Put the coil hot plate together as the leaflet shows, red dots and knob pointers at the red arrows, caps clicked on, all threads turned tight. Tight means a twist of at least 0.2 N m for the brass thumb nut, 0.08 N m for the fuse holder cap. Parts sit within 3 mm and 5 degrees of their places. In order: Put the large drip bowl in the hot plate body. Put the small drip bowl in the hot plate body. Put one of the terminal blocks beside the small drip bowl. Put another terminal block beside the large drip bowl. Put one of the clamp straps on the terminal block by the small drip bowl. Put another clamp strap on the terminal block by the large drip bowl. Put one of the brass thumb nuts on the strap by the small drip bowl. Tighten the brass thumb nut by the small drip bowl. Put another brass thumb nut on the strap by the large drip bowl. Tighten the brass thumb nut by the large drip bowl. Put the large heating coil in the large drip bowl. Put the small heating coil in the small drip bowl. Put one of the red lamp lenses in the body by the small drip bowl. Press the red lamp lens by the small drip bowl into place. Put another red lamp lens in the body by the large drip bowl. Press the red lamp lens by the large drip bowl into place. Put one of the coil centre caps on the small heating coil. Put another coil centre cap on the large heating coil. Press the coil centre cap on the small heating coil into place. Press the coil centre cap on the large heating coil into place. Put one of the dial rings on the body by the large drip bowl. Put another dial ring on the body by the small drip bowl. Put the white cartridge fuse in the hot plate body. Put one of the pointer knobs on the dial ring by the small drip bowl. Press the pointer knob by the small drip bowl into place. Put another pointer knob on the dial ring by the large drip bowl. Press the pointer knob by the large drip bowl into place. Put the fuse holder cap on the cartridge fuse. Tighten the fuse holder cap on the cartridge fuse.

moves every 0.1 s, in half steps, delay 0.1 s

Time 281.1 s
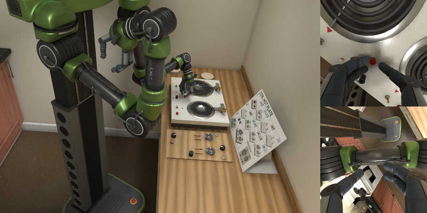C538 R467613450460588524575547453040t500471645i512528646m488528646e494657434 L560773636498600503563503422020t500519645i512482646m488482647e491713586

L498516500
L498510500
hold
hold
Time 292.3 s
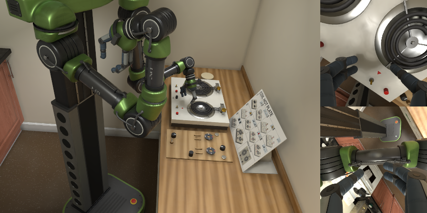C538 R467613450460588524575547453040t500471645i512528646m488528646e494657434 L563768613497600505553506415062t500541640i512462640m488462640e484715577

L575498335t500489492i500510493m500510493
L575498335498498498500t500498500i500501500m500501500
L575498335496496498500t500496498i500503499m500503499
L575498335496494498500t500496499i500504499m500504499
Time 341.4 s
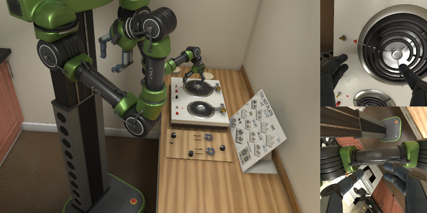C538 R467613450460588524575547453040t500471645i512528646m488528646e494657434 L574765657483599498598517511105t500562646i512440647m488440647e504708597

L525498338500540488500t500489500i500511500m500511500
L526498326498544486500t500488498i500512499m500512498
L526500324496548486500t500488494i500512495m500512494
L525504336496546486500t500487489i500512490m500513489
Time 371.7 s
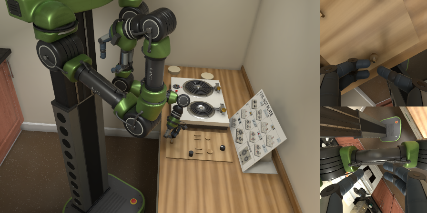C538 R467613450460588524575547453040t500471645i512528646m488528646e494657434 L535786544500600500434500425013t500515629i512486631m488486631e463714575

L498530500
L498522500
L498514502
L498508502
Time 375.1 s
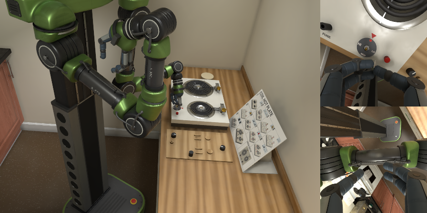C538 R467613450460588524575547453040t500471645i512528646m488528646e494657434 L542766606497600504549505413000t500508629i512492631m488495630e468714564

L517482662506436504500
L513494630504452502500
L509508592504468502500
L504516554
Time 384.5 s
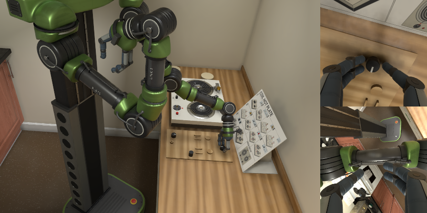C538 R467613450460588524575547453040t500471645i512528646m488528646e494657434 L609790534500600500515500401036t500527646i512474647m488474646e527700564

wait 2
Lt500495499i500504500m500504500
Lt500494499i500505500
Lt500494500i500505500m500505500
Lt500495500i500505500m500505500
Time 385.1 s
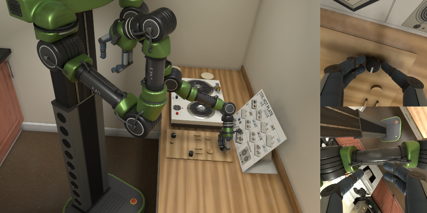C538 R467613450460588524575547453040t500471645i512528646m488528646e494657434 L609790534500600500515500401030t500523645i512477647m488476646e527700564

Lt500495500i500505500m500504500
Lt500500499i500505500m500499500
Lt500496498i500502499m500502499
Lt500492497i500505498m500506498
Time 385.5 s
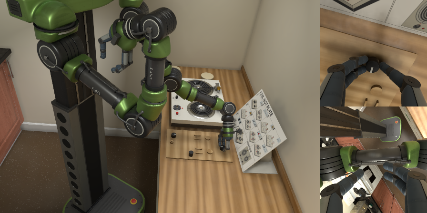C538 R467613450460588524575547453040t500471645i512528646m488528646e494657434 L609790534500600500515500401025t500521646i512480647m488478647e527700564

hold
L498494500
L496486502i500506498
L496460504498504500500
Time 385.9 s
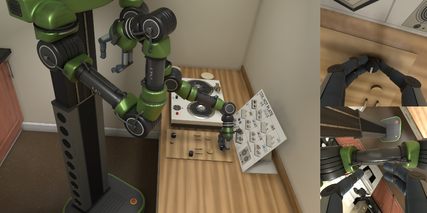C538 R467613450460588524575547453040t500471645i512528646m488528646e494657434 L609790534500600500515500401023t500519645i512480647m488479646e527700564

L494432512498510500500t500493498
L484402538500526500500
L473386570500546500500t500492498
L461394608500574500500t500491497i500507497m500507498
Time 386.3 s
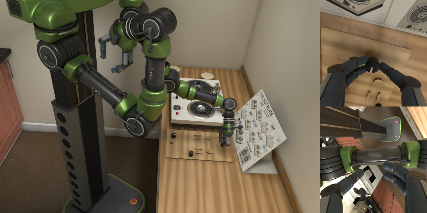C538 R467613450460588524575547453040t500471645i512528646m488528646e494657434 L608782536500600499510499400022t500519645i512480646m488479646e524703565

L451414636502596496500t500490497i500508497m500508498
L445444648510604476500
L441464647518600454500
L441482635527598442500
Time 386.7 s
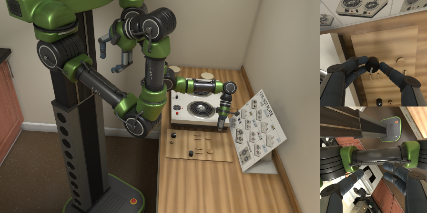C538 R467613450460588524575547453040t500471645i512528646m488528646e494657434 L601767558508600501460504409022t500518645i512481646m488479646e515707573

L443490619537598438500
L449494604548604446500
L457498594554608458500
R498500498 L463500588558614475500
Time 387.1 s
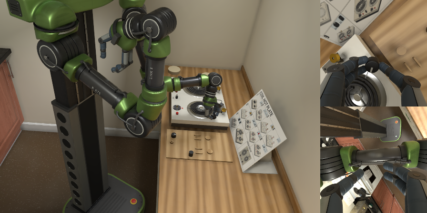C538 R467613450460588524575547453040t500471645i512528646m488528646e494657434 L594765577542591506426538445022t500518645i512481646m488479646e496713574

L467502584560616491500
L471500586560618507500
L469500588556616523500
L469498592550612542500
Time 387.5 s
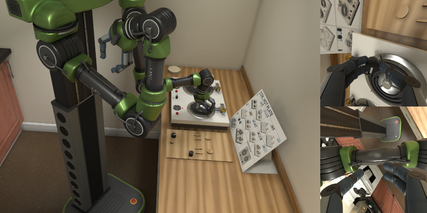C538 R467613450460588524575547453040t500471645i512528646m488528646e494657434 L590765588551586504414551503022t500518645i512481646m488479646e491714574

L467498600543606558500
L465498614529596572500
L461498630515588580500
L455498646509592564500
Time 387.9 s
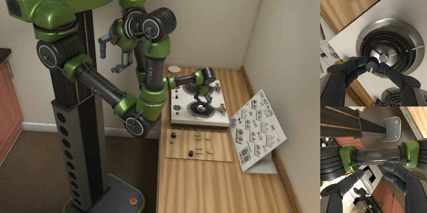C538 R467613450460588524575547453040t500471645i512528646m488528646e494657434 L584765606524597501427517566022t500518645i512481646m488479646e501712577

L449498654506598540500
L445500646504592518500
L447498630504576506500
L457498604504554502500
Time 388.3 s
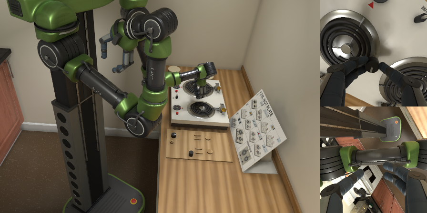C538 R468613450460588524575547453040t500471645i512528646m488528646e494657434 L577766629501600497465503594022t500518645i512481646m488479646e501711582

L471498576504536500500
L482500546
L492500522502510500500
hold
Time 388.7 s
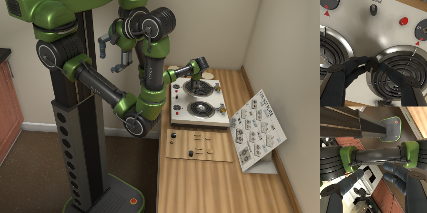C538 R467613450460588524575547453040t500471645i512528646m488528646e494657434 L572765641500600498485502599022t500518645i512481646m488479646e499712583

hold
hold
hold
hold
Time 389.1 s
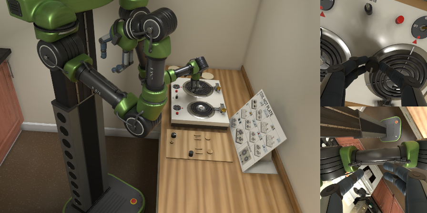C538 R468613450460588524575547453040t500471645i512528646m488528646e494657434 L572766641500600499486501599022t500518645i512481646m488479646e499712583

hold
B499492500
B498478500
B496463500
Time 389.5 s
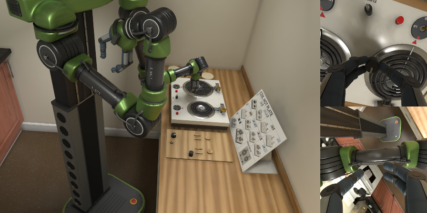C538 R467613450460588524575547453040t500471645i512528646m488528646e493657433 L572766641500600499486501599022t500518645i512481646m488479646e498712583

B494451500
B493443500
B493440500
B494443500
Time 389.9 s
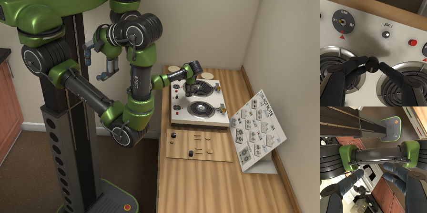C538 R452613431460588524575547453040t500471645i512528646m488528646e477657412 L557765623500600499486501599022t500518645i512481646m488479646e482712562

L504504508 B494450501
B495460501
B497474500
hold
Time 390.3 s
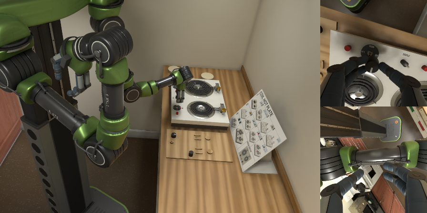C538 R440613415460588524575547453040t500471645i512528646m488528646e467657400 L544765607500600499486501599022t500518645i512481646m488479646e471712549

hold
hold
hold
hold
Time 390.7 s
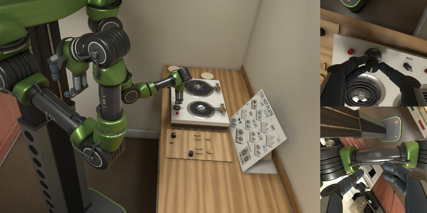C538 R440613416460588524575547453040t500471645i512528646m488528646e467657399 L545766607500600499486501599022t500518645i512481646m488479646e471712549

hold
hold
hold
hold
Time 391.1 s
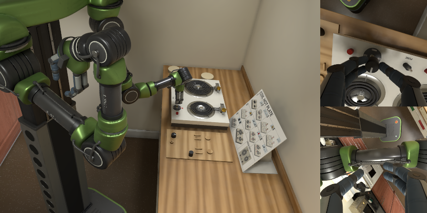C538 R439613415460588524575547453040t500471645i512528646m488528646e466657399 L544765606500600499486501599022t500518645i512481646m488479646e471712549

hold
hold
Lt500491497m500509497
hold
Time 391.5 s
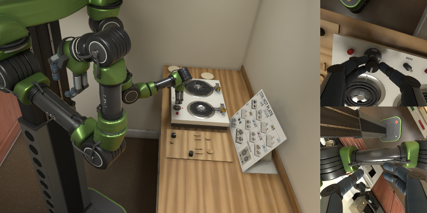C538 R440613416460588524575547453040t500471645i512528646m488528646e466657399 L545766607500600499486501599022t500518645i512481646m488479646e471712549

hold
L496498496
L498502494
L500508496502500500500
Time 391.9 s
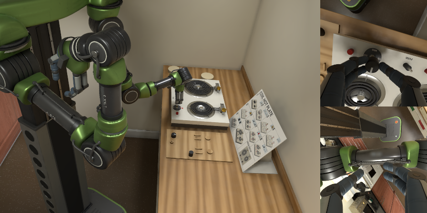C538 R440613415460588524575547453040t500471645i512528646m488528646e466657399 L544765607500600499486501599022t500519645i512481646m488480646e471712549

L500514496
L498512498
L498506498500500498500
hold
